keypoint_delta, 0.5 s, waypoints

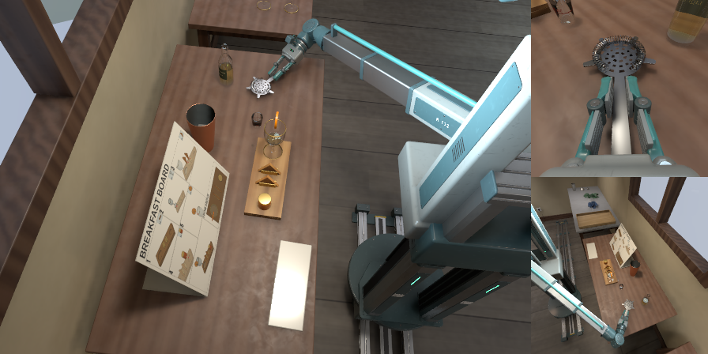R 82 1192 1165, -66 40 -64, -71 -3 71, 15. Base. Camera 2046, 3 86 51, 100 -4 0

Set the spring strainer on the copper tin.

R493486484471481517495461488 B499500500
